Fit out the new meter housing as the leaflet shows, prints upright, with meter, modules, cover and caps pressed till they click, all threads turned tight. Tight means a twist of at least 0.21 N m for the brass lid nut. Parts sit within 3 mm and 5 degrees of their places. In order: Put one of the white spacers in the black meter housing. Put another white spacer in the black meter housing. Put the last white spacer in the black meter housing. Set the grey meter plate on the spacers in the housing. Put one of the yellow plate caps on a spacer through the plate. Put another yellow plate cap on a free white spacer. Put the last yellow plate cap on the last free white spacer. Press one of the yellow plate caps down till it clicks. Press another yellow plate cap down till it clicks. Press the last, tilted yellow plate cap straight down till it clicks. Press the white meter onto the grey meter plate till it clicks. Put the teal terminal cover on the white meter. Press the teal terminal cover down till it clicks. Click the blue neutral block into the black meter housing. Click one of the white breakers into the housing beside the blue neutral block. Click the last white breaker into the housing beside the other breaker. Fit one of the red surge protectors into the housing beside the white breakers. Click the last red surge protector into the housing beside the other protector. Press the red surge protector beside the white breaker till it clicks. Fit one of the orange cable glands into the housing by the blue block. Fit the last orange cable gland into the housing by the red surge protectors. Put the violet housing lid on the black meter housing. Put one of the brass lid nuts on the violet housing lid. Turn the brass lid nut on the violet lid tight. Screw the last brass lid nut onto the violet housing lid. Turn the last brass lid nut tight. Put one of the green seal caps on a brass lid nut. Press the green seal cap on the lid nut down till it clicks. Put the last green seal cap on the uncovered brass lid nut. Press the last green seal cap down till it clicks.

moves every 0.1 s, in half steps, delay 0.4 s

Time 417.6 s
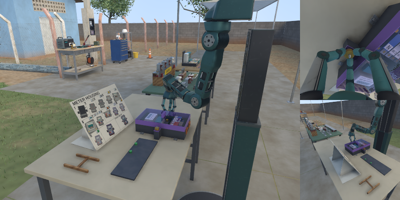C519 R534641588496599490469489405021t500479653i516509652m486508652e571599528

Rt500493499i507504499m492504499
Rt500495500i506504501m492505500
Rt500499501i504502501m495503501
hold
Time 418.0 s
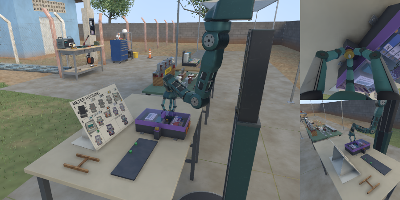C519 R534641588496599489469489406026t500476653i518510652m483510652e571599528

R501496502498500501500t500501500
R502492501
R502486501498500501500
R502480499
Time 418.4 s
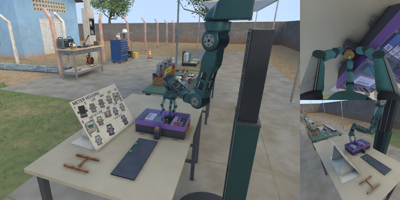C519 R534641588496599489469489406039t500472653i523513653m476514653e571599528

R500474500
R500470500
R500476500
R498484501
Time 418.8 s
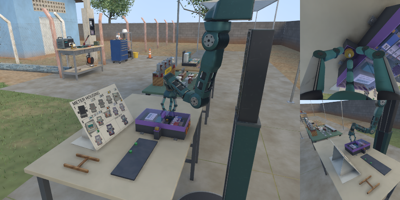C519 R535638588496599488469487406039t500472653i523513653m476514653e571599529

hold
R500498500
hold
hold
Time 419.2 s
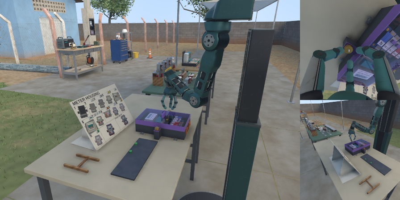C519 R535633588496599488469487406039t500472653i523513653m476514653e570599530

hold
hold
R501500502
hold
R501500502
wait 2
R494484495500498500500t500502500i498499500m502499500
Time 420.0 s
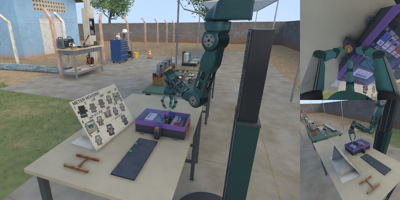C519 R535633588496599488469487406039t500472653i523513653m476514653e570599531

R486470487500492500500t500505500i495497500m505497500
R461472466502476499500t500505500
R436484444504460499500t500504499i496497498m505497498
R419494424504450499500t500514494i483490491m518490491
